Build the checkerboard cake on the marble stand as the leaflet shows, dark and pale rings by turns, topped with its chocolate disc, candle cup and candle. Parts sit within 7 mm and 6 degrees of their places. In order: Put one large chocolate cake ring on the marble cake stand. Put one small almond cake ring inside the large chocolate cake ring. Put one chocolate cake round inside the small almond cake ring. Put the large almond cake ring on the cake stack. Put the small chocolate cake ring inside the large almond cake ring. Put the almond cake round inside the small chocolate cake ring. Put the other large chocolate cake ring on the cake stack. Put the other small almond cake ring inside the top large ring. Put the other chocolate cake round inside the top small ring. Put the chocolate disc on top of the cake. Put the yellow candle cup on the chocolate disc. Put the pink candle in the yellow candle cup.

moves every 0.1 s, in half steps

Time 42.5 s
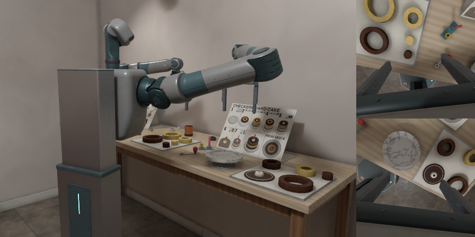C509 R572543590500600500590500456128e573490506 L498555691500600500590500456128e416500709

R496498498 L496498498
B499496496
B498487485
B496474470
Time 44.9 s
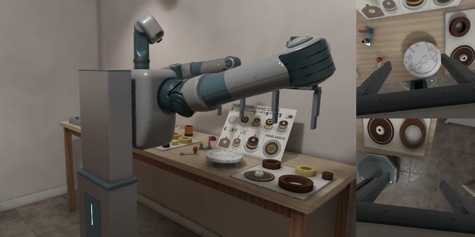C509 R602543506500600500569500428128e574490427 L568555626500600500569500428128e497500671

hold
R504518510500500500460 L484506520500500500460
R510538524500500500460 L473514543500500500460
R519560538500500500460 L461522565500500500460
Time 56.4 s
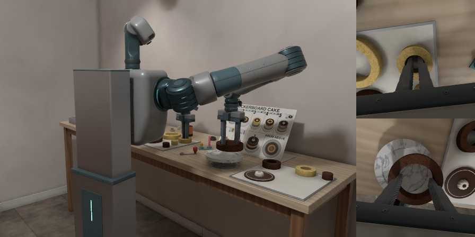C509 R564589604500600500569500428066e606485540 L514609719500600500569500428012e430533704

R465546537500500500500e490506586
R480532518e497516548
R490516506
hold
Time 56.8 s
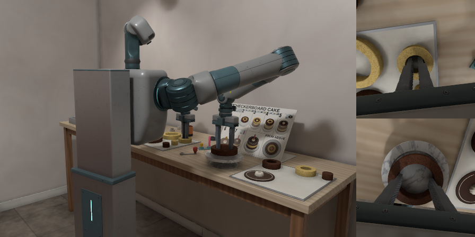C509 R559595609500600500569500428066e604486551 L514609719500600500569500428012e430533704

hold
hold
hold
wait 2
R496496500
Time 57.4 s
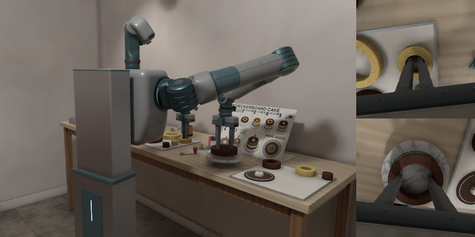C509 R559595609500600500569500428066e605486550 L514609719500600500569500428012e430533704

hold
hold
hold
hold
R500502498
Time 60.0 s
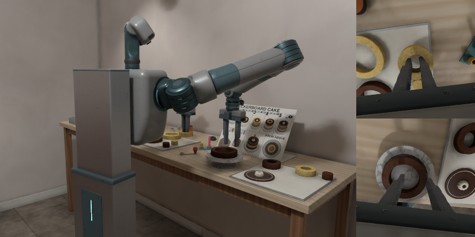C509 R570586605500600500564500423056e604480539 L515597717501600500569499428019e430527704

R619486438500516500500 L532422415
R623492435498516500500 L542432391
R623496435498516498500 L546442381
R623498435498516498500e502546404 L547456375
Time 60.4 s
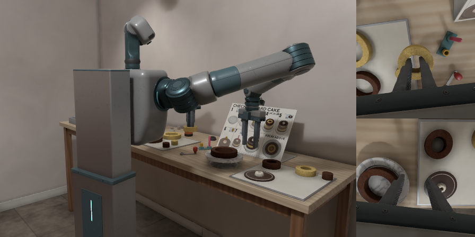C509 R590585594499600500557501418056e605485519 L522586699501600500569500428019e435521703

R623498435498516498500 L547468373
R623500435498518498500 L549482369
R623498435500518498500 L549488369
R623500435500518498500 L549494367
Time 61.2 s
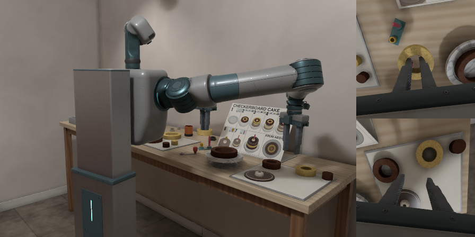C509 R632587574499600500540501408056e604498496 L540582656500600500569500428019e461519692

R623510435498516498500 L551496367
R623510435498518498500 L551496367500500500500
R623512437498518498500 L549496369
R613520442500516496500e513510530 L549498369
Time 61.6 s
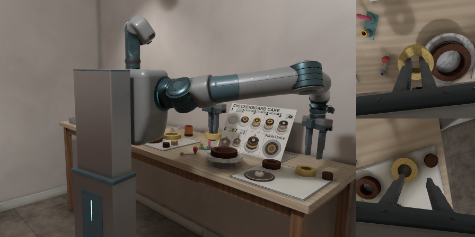C509 R653589563498600500530501405056e604500496 L550582633500600500569501428019e477519681

R599530448498514496500 L549498369
R569540465498510496500 L547506375
R540544481e511500538 L542514387
R514532492500504496500e509496528 L526530421
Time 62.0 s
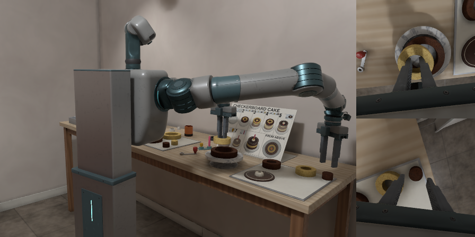C509 R664596558499600500525500403056e606502501 L558584613499600501569501428019e490519667

Re504496518 L515540454
L504532480
R496496502
L498504498
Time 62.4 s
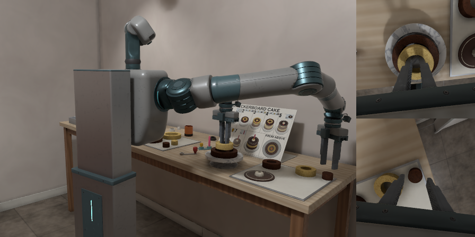C509 R665598558500600500524500403056e606501502 L559589609500600500569500428019e493523663

hold
hold
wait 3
L494498502
hold
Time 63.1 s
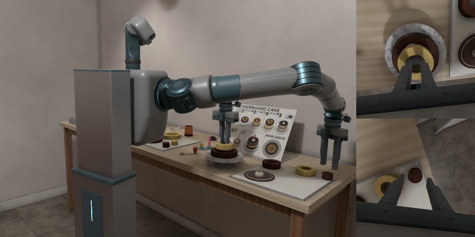C509 R665598558500600500524500403056e606501502 L559589610500600500569500428019e493523663

hold
hold
hold
R494514500 L498500500
R494532500500498502500 L498504498
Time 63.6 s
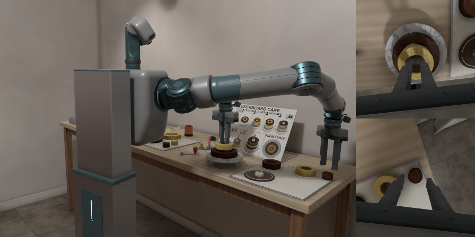C509 R664599558500600500524500403056e606501502 L559589610500600500569500428019e493523664

R494544500 L498512498
R496542500e509504530 L498516498
R496528500e507498526 L498520500
L496522500
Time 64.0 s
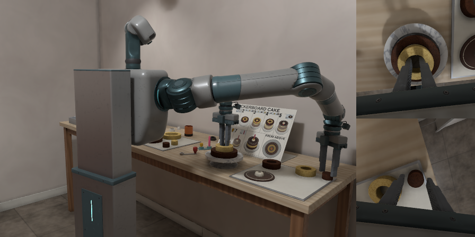C509 R664606558499600500525500403056e607502505 L560592610500600500569500428019e493524663

L496524500
L496524500
L498522500
L498518498
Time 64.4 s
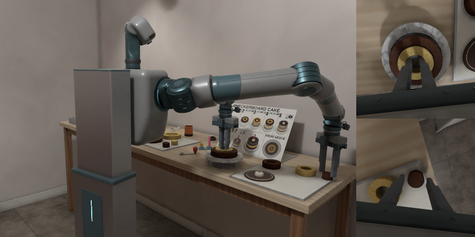C509 R664606558499600500525500403056e607502506 L559597610500600500569500428019e493527663

hold
L496504498
hold
hold
hold
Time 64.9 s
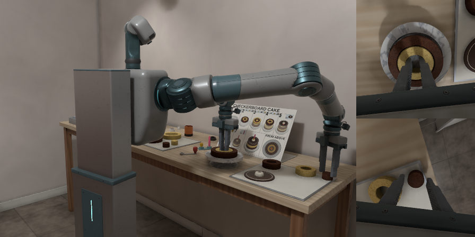C509 R664606558499600500525500403056e607502506 L559598610500600500569500428019e493528663

R496496498500500500487
hold
hold
hold
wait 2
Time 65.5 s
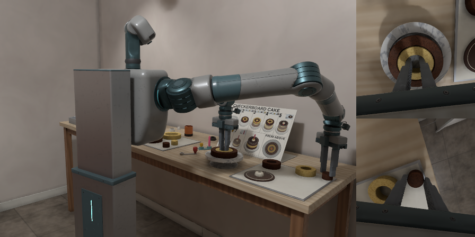C509 R664606558499600500525500403043e607502506 L559598610500600500569500428019e493528663

R498496500500500498497 L496498500500500500490
L496498500500500500490
L496498500500500500504
hold
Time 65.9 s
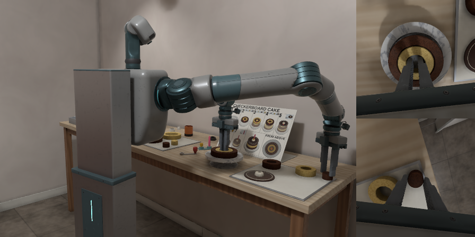C509 R664606558500600500525500403041e607501506 L559598610500600500569500428013e493528663

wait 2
L498492500
L498484500
R496490498 L498472500
R496480498 L498464498
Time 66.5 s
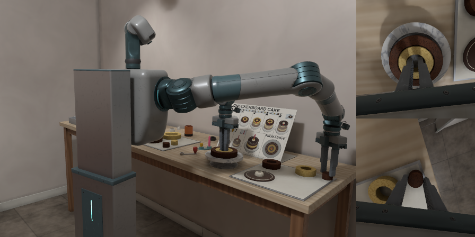C509 R664606558500600500525500403041e607501505 L559596610500600500569500428013e493527663

R496466498 L494452506
R496454498 L486442520
R490442502 L473444549
R476432508 L458458581
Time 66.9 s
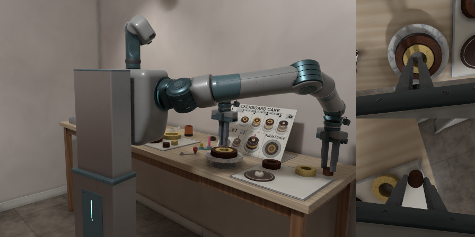C509 R664600558500600500525500403041e606499503 L558588613500600500569500428013e491522666

R452430523 L446474609
R423436538 L439488623
R399446548 L437494625
R383456554e490480484 L437498625
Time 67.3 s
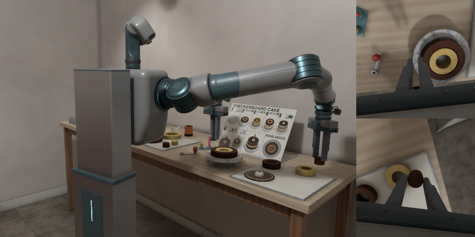C509 R654589563501600500525500403041e604495499 L549585632500600500569500428013e478520680

R377462557 L437498625
R375466559 L437498627
R375468559 L437498627
R375468559 L437498627
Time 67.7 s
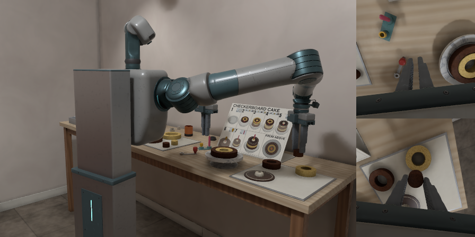C509 R634584573501600500525499403041e602490497 L538585653500600500569500428013e462520692

R373472561 L437500627
R373478561 L437500627
R371486563e501456556 L437500627
R371490561e501458566 L437498627
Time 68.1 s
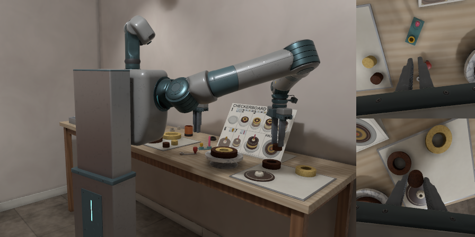C509 R613580583501600499525499403041e602483504 L528585674500600500569500428013e446520700

R371494563e502458578 L437500625
R371496563 L437502625
R371498563 L437504625
R371498563 L437506627
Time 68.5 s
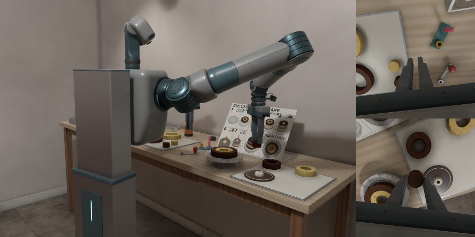C509 R592579593501600499525499403041e601475517 L518586695500600500569500428013e433521704

R371498563502500502500 L437508627
R371500563 L437510627
R373504561 L437510625
R381512558e484490622 L437510625
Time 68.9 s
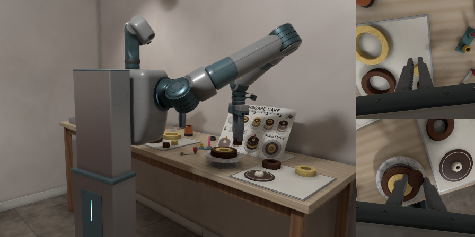C509 R572579603501600500525499403041e598466537 L507587717500600499569500428013e423521706

R405524546e498520602 L437508625
R439540529e508536576 L437510625
R468540515e509534548 L440514619
R486528504e507524526 L446522611
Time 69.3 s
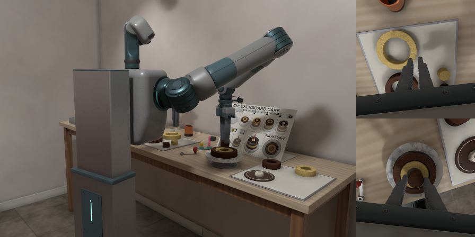C509 R559585609501600500525499403041e597468551 L497590738500600499569499428013e417522707

Re504514510 L456534587
L471544555
L484542524
L496528508
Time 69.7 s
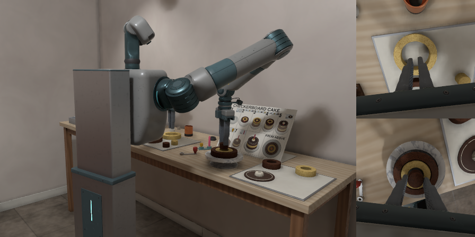C509 R559586609500600500525500403041e598470552 L491596750500600499569499428013e417525707

hold
hold
hold
L498498496
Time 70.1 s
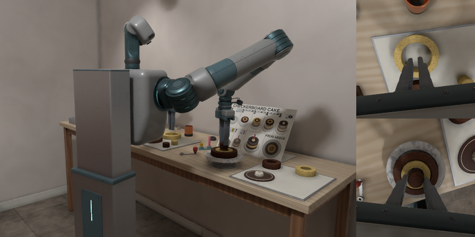C509 R559586609500600500525500403041e598470552 L491598750500600500569500428013e417526706

hold
R500500498
R502500498
hold
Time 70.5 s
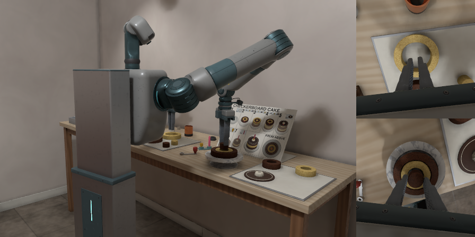C509 R559586609500600500525500403041e598470551 L491598750500600500569500428013e417526707

R500500498
hold
hold
R498502498 L500512496500500500537
R498506498 L502528496
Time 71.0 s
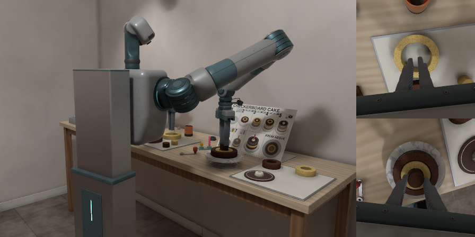C509 R559587609500600500525500403041e598470552 L491599750500600500569500428028e417526707

R500512498 L502544496
R500518498 L500550496
R498522498 L498546496
R498524498 L498536498
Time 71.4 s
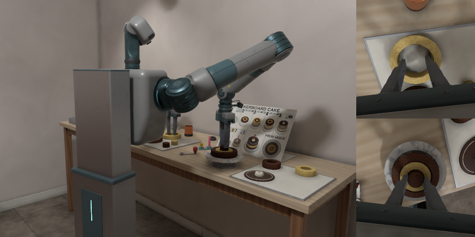C509 R559590609500600500525500403041e598472553 L491607749500600500569500428050e418530706

R498522498 L498522498
R498520498
hold
hold
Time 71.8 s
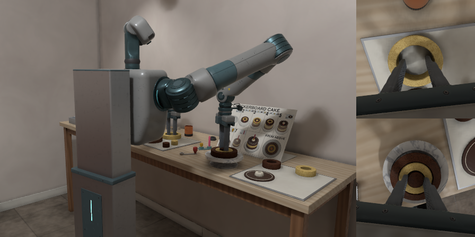C509 R559593609500600500525500403041e599474555 L491609749500600500569500428050e418532706

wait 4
L500498496
L502498496
hold
L500498498
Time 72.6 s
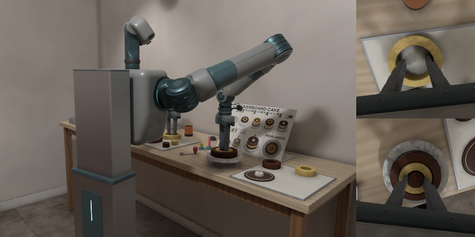C509 R559593609500600500525500403041e599474555 L492609749500600500569500428050e418532706

hold
hold
R500500498500500500511 L498498498500500500518
hold
hold
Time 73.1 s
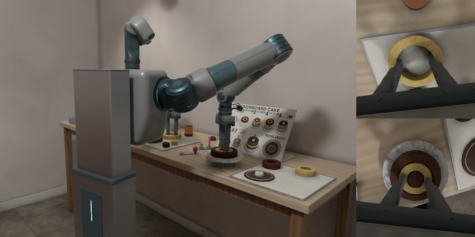C509 R559593609500600500525500403052e599474555 L492609749500600500569500428067e418532706

R498498498
R498494498 L500492498
R498486498 L500482498
R506472496 L500466498
R520454492 L498452498
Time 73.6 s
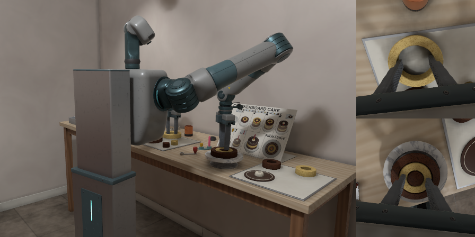C509 R560591609500600500525500403052e598473554 L492607749500600500569500428067e418531706

R546448481 L502440490
R579456468e516504408 L508432478
R605472458e522522394 L521432452
R621484452e524536389 L536438421
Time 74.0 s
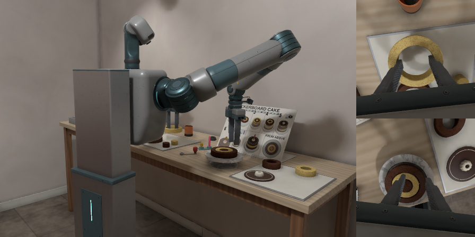C509 R573584605500600500525501403052e601472539 L494596745500600500569500428066e417526707

R627490451e518538398 L548452393
R629494449e514540408 L554460381
R629494449e508536420 L555466375
R629494449e507538430 L557470373
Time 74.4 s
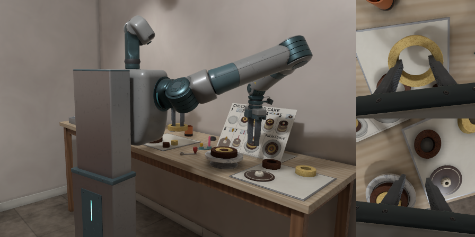C509 R595583597499600501525501403052e603479521 L503590726500600501569501428066e419523707

R627494451e505536440 L557470373
R627494451e505536450 L557470371
R623500453e505534466 L557472373
R615510456 L557474371
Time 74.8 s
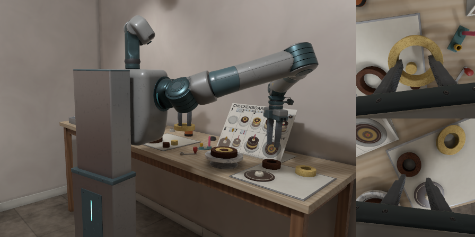C509 R616583589499600500525501403052e604485510 L513585705500600501569501428066e427521705

R591524466 L557478373
R558538479 L555482373
R526538489 L555488373
L555492373
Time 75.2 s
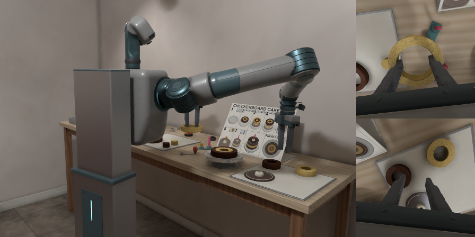C509 R626589585499600500525500403052e605489509 L524583683500600500569501428066e439519702

R500508500 L555494371e589494466
L555494371
L555494371
L557494371
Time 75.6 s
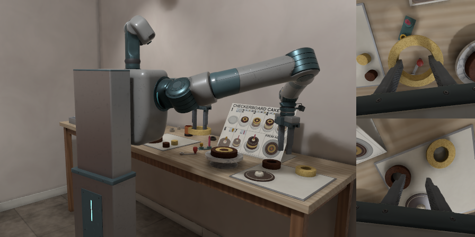C509 R626590586500600500525500403052e605490509 L534582662500600500569501428066e454518696

L557494371
L557496371
L557496371
L555496371
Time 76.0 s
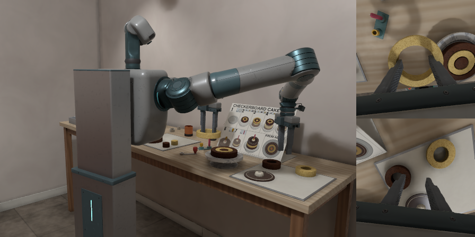C509 R626590586500600500525500403052e605489509 L544582641499600500569501428066e470518687

L555494371
L555494371
L555498377
L552508383
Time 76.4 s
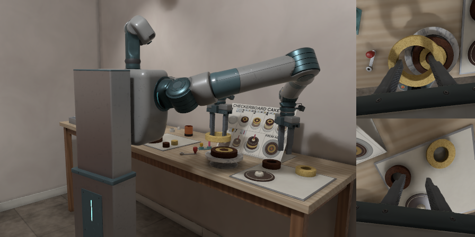C509 R626590586500600500525500403052e605489509 L554581619499600500569501428066e485517673

L540522407
L525536437
L511536470
L502524490
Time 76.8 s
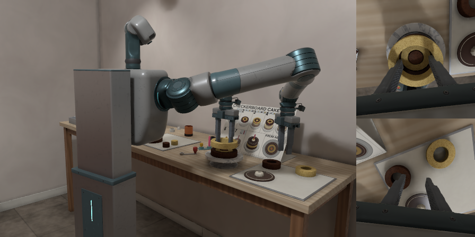C509 R626590586500600500525500403052e605489509 L559587609499600500569501428066e493520663

L498510498
hold
hold
hold
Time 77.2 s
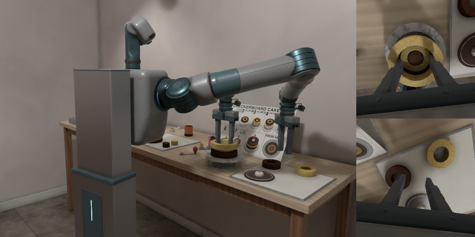C509 R626590586500600500525500403052e605489509 L559588609500600500569500428066e493521663

hold
hold
R496496500 L496496502
hold
hold
